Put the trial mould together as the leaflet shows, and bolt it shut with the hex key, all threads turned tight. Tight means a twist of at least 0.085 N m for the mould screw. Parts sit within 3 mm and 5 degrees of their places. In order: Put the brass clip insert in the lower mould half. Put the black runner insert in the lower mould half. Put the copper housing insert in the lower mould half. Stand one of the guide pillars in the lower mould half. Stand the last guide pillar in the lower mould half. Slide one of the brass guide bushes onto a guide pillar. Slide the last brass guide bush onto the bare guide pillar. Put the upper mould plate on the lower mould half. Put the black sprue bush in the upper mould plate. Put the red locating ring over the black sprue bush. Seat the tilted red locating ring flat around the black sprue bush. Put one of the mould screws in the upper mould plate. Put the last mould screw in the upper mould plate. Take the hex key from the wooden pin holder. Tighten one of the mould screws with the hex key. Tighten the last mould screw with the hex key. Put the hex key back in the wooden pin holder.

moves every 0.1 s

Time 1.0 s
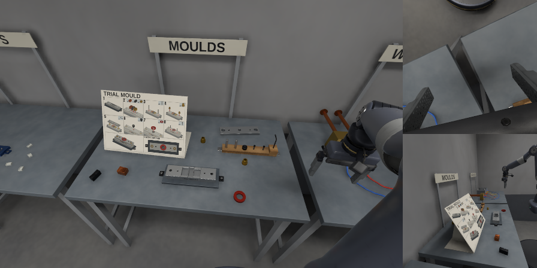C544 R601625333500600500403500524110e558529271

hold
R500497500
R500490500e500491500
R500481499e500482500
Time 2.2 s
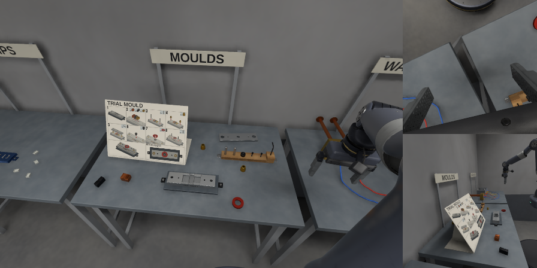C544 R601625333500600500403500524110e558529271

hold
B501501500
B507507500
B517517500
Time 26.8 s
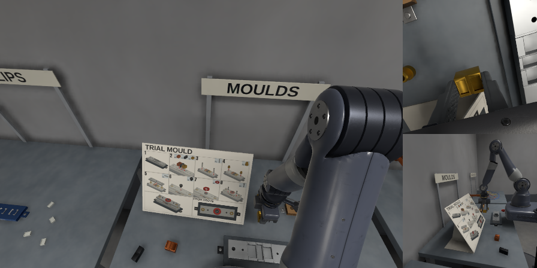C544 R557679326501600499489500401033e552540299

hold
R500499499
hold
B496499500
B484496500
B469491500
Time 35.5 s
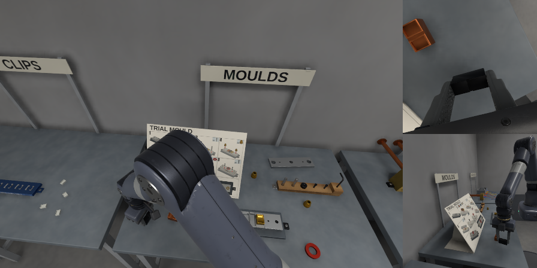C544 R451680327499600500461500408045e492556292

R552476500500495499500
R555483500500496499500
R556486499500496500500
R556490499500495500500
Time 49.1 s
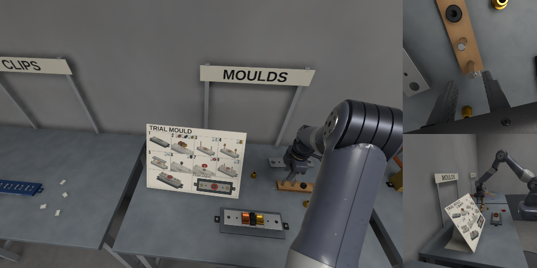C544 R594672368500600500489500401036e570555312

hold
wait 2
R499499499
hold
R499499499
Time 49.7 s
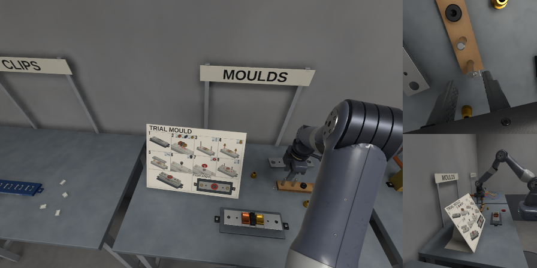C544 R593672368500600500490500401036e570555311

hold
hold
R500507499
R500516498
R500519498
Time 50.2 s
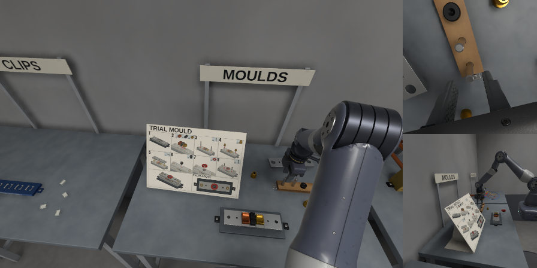C544 R593677367500600500490500401036e570557313

R500517499
R500516499
R500514499
R500508499
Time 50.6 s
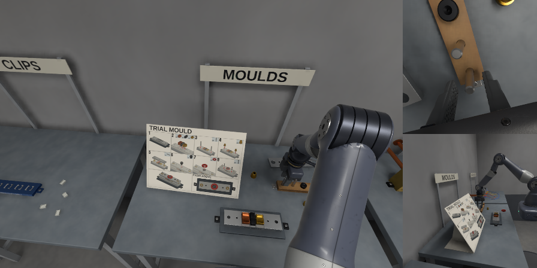C544 R593683367500600500489500401036e571561316

hold
hold
R500499499500500499464
R500499499
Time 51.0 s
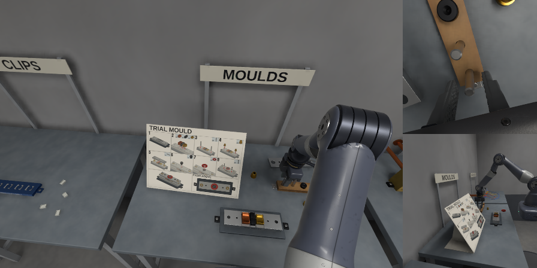C544 R593684367500600500490500401030e571561316

R500499499500500500500
hold
hold
hold
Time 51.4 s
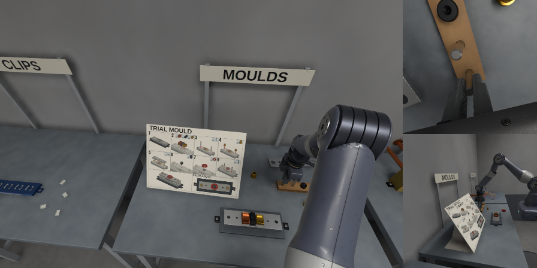C544 R593684367500600500490500401011e571561316

R500497499
R500488499
R498478498
R490470493
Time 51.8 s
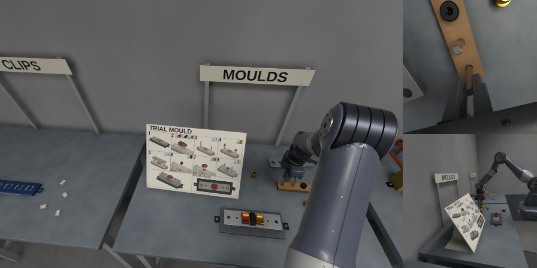C544 R592677367500600500489500401011e570558314

R480467487
R468472480
R459479475
R455487473
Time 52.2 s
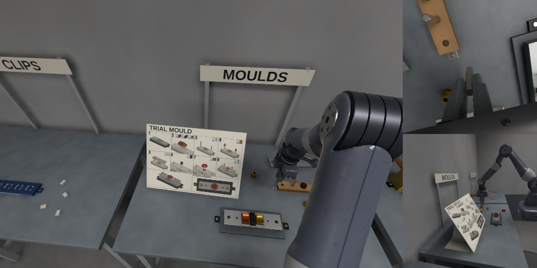C544 R578667358501600501489501401011e562547305

R453491472
R454495472
R454497471
R454499472
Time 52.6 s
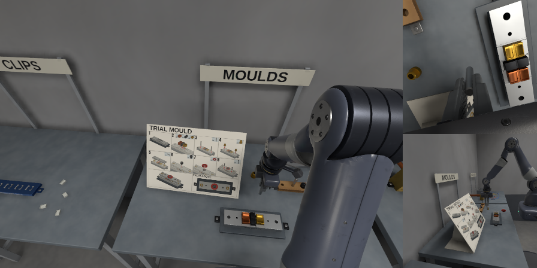C544 R557665347501600501489501401011e551539297

R454501472
R453504472
R454506472
R458508474
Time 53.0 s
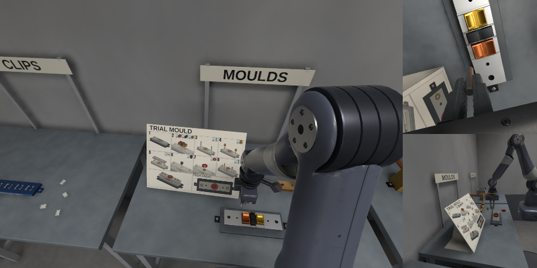C544 R537667335501600501489501401011e541536292

R464511478
R475511485
R486509491
R495506496
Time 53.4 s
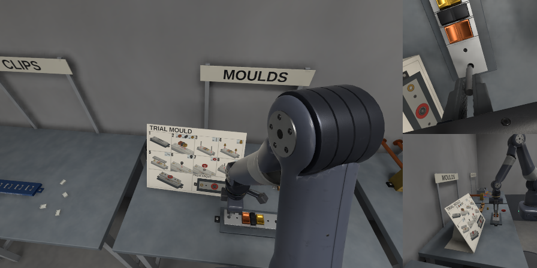C544 R528672329500600500490500401011e535537293

R499504499
R500502499
hold
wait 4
R502500500
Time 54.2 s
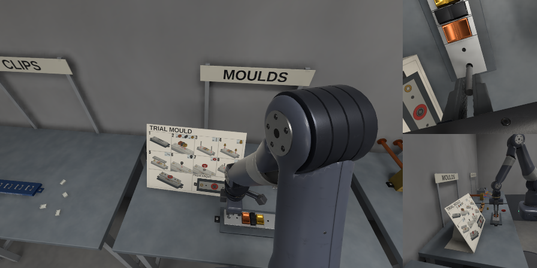C544 R527673329500600500490500401011e534537294

hold
hold
hold
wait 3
R500504499
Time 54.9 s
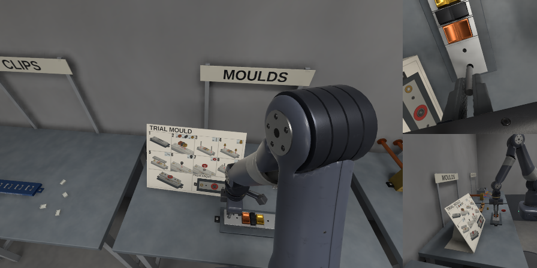C544 R528673329500600500490500401011e535537294

R500509499
R500509500
R501507500
R501509499
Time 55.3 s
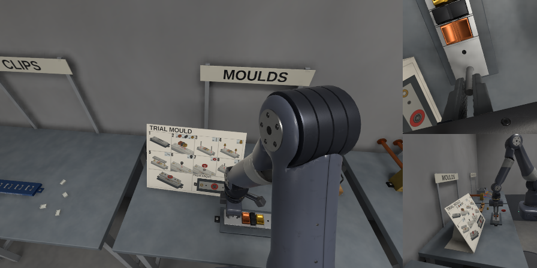C544 R527677329500600500490500401011e534540298

R501511499
R501512499
R501511499
R501507499
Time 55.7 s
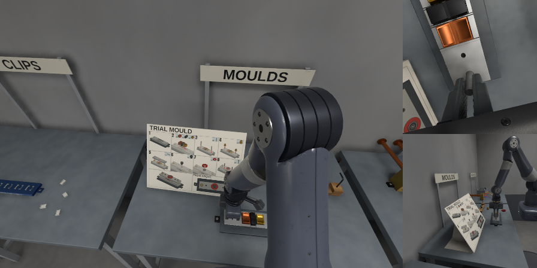C544 R527682329500600500490500401011e533543302

hold
hold
R501499499500500500515
hold
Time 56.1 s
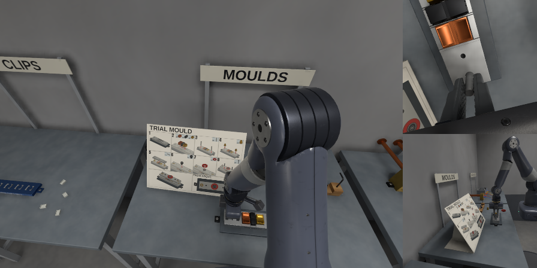C544 R527682329500600500490500401018e533543303

hold
hold
R500498500
R500489500
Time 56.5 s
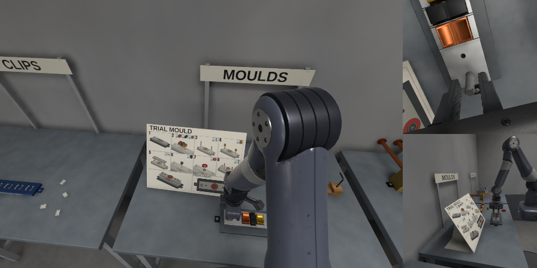C544 R527681329500600500490500401026e533543302

R502478500500500500510
R510469503
R519466508
R532471515
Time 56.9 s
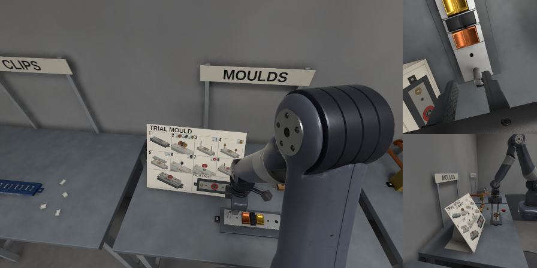C544 R533668332500600500490500401036e537536293

R544479521
R549487523
R551492524
R552496524
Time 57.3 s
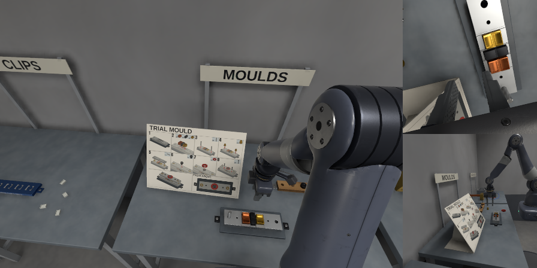C544 R554663342499600500489500401036e547536292

R551498524
R551500524
R551502524
R551504524
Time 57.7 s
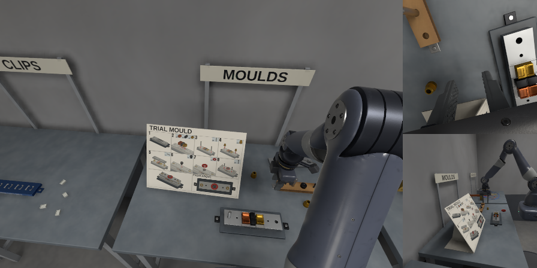C544 R576663353500600500490500401036e558541298

R551505524
R551507524
R549510523
R542513520
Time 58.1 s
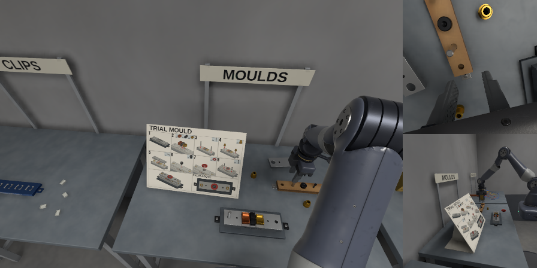C544 R598667363500600500489500401036e569550306

R532514515
R519512509
R508508504
R502504500
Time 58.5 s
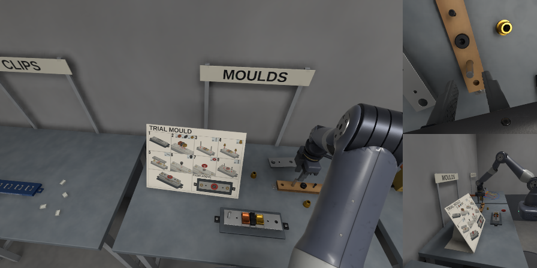C544 R605672366500600500490500401036e575557311

hold
hold
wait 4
R499499499
hold
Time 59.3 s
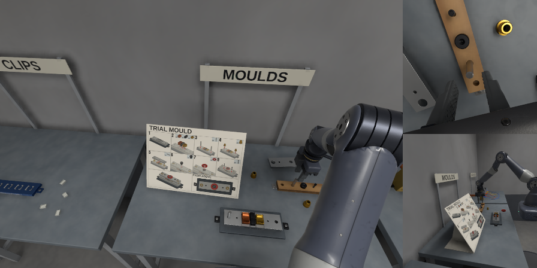C544 R605672366500600500489500401036e575557311

hold
hold
R500507499
R500516499
R500519499
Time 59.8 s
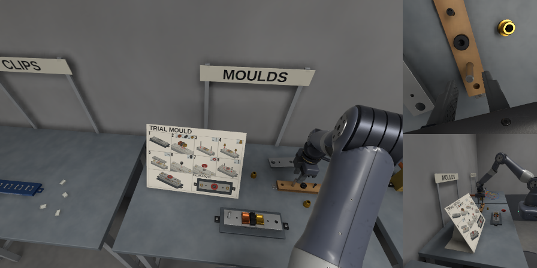C544 R605677366500600500490500401036e576559312

R500518499
R500516499
R500514499
R500508499
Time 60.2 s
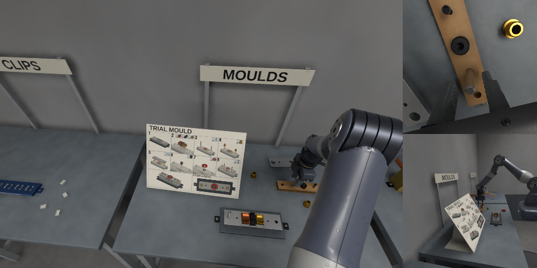C544 R605683366500600500490500401036e577563315

hold
hold
R500499499500500500464
hold
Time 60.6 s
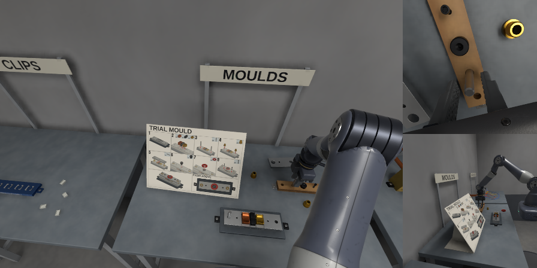C544 R605684366500600500490500401028e578563315

hold
hold
hold
hold
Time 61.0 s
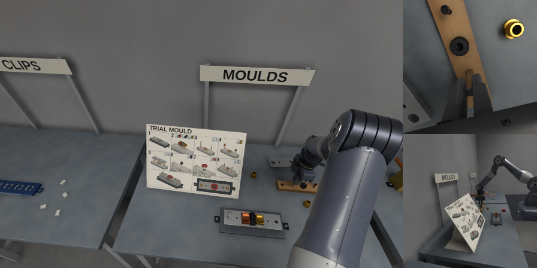C544 R605684366500600500490500401011e578563315

R500497499
R500488499
R499478498
R493471490
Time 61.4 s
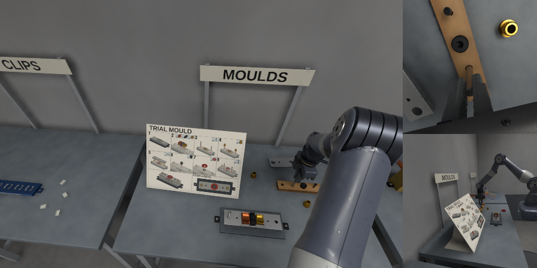C544 R604677365500600500489500401011e577560313

R485469480
R477474469
R471482461
R468490458
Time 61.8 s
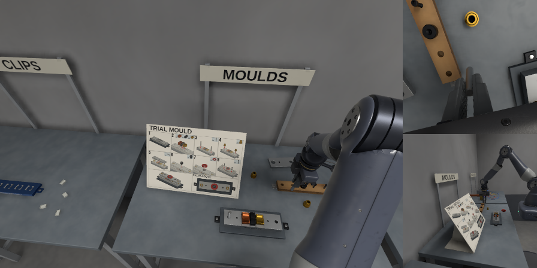C544 R594668352500600500490501401011e570547303

R468494457
R468498456
R468502456
R471506460
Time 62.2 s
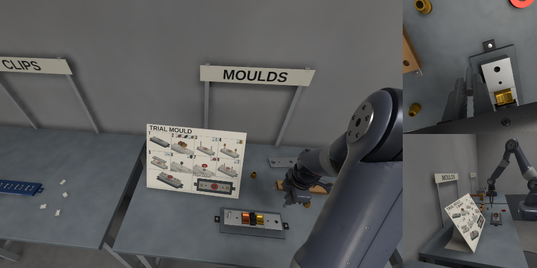C544 R580668334500600500490500401011e563539293

R475508465
R482508476
R490507486
R496506494
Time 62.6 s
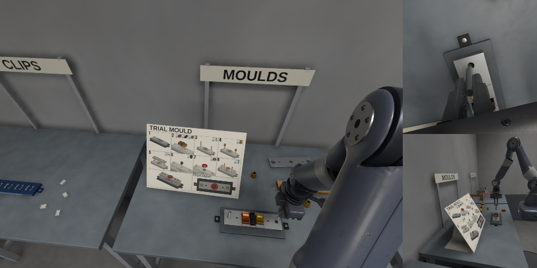C544 R573672325500600500490500401011e560537291

R499504498
R500502499
R500500499
hold
hold
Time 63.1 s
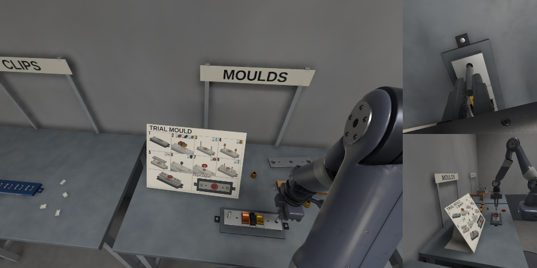C544 R573672324500600500490500401011e560537292

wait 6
R501500500
hold
hold
hold
R500505499
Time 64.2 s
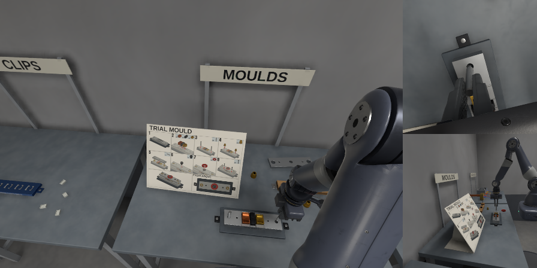C544 R573673325500600500490500401011e560537292

R501510499501500501500
R501510499
R500508500
R500509500
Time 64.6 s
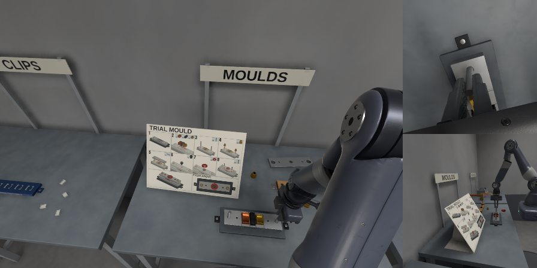C544 R573677325499600501490501401011e562540295

R500511499
R501512499
R501511499
R501507500
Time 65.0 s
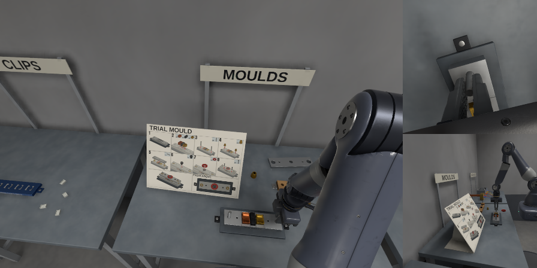C544 R573682324499600501489501401011e564543300

hold
hold
R501500500500500499515
hold
hold
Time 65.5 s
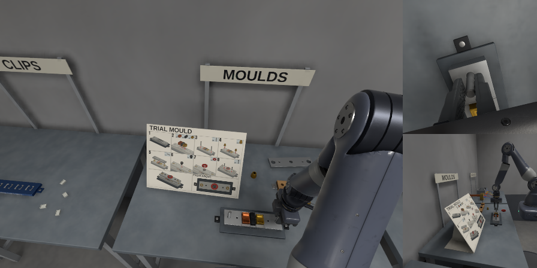C544 R573682325499600501489501401020e564543300

hold
hold
hold
R500494499
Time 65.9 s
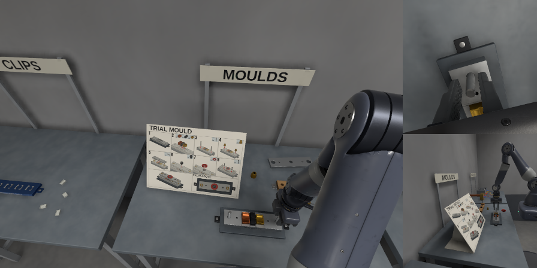C544 R573682325500600501489501401026e564543300

R500484499
R505477502500500500520
R514475507
R526481513
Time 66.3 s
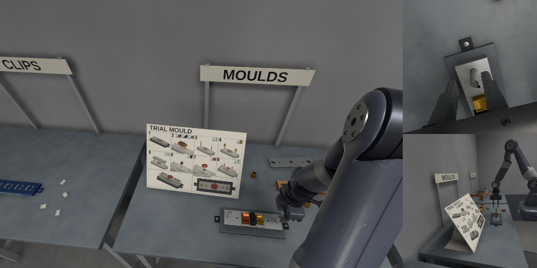C544 R576674326500600501489501401038e562539293

R537493519
R545504523
R547510524
R545513523
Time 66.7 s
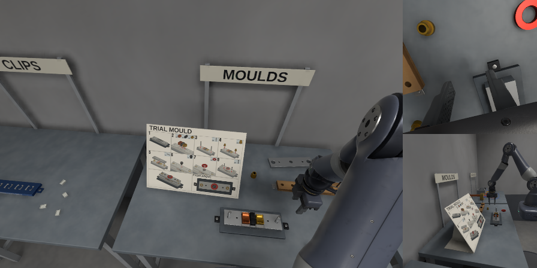C544 R594674335499600500489500401046e571544297

R545515523
R539516520
R532517516
R521514511
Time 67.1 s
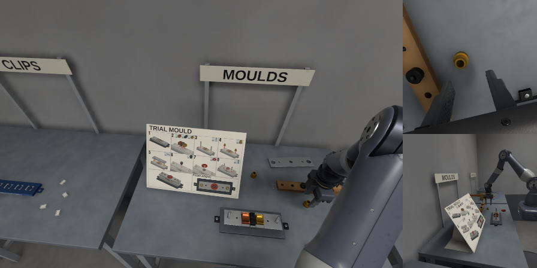C544 R611681344499600500489500401046e582554304

R510510505
R503506501
R501502500
hold
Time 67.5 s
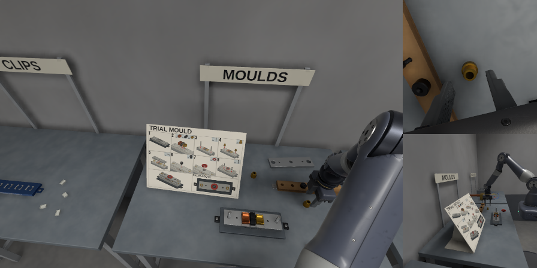C544 R614684346500600500489500401046e584557306

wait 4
R499499499
hold
hold
hold
R500509499
R500519499
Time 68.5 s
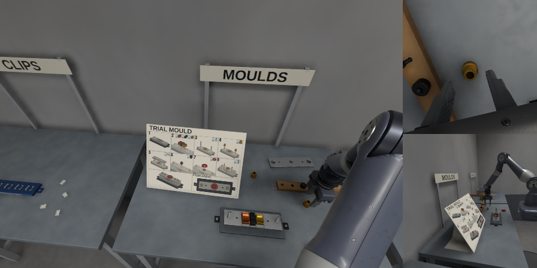C544 R614686346500600501489500401046e585558306

R500522499
R500518499
R500510499
hold
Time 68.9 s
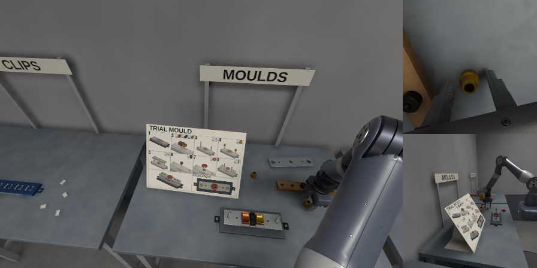C544 R614693345500600500489500401046e587563309

hold
R500499499500500500460
R500499499500500500460
R500499499500500500460
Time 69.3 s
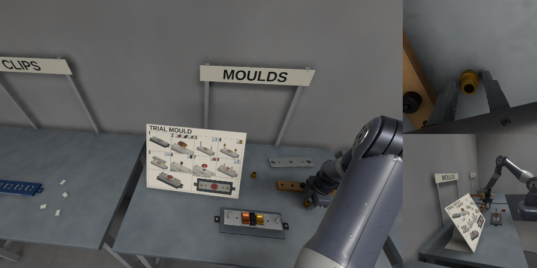C544 R614693345500600500489500401031e587563309

R500499500500500500464
hold
R499500499
R499498499
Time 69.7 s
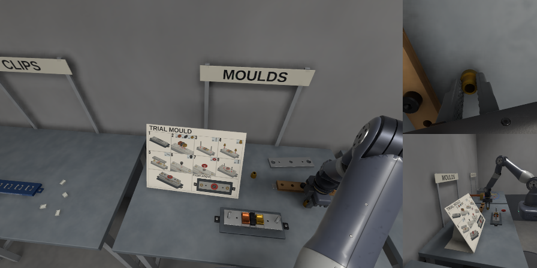C544 R614693345500600500489500401020e587563309

R499489499
R498478498
R490467494
R482461490
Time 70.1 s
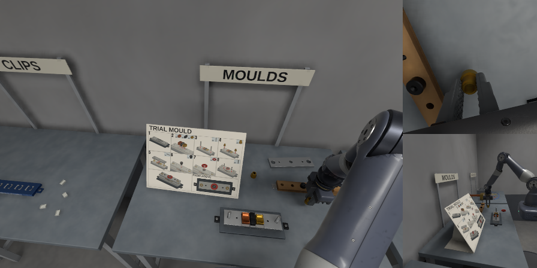C544 R611683344500600500489500401020e584557305

R473462485
R466469481
R461476479
R458482478
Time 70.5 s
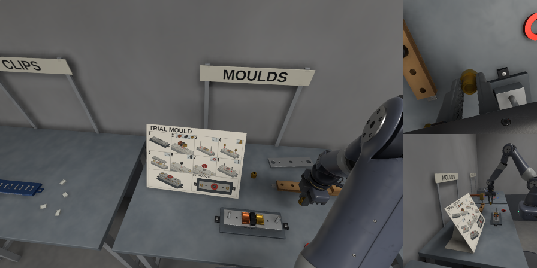C544 R596670336500600501489501401020e572543296

R457488477
R457492477
R461497479
R467502482
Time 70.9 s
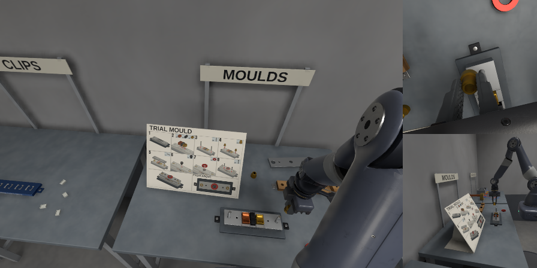C544 R578668327500600500489500401020e562536289

R478504488
R488505493
R495504497
R498503498
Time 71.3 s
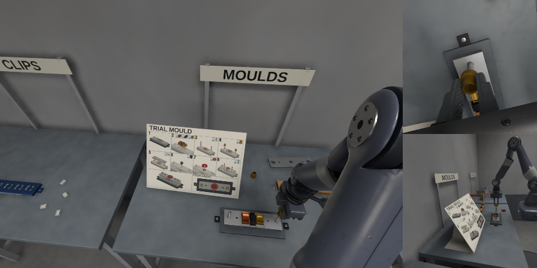C544 R573670325500600500489500401020e559536289

hold
hold
hold
hold
hold
R501500500
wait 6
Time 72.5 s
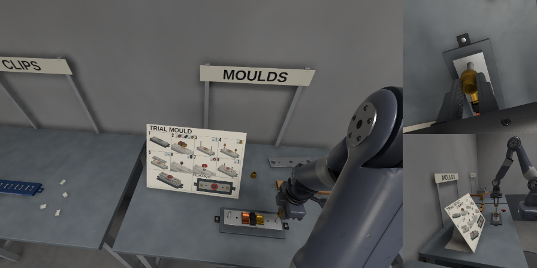C544 R573671325500600500489500401020e560536290

R500503499500500499500
R499506499
R499506499
R500506499
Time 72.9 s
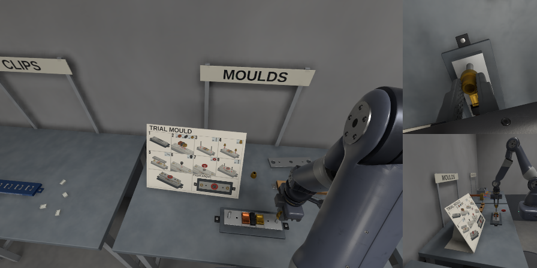C544 R573673324500600500490500401020e560537292

R500508499
R500510499
R500512499
R501513500
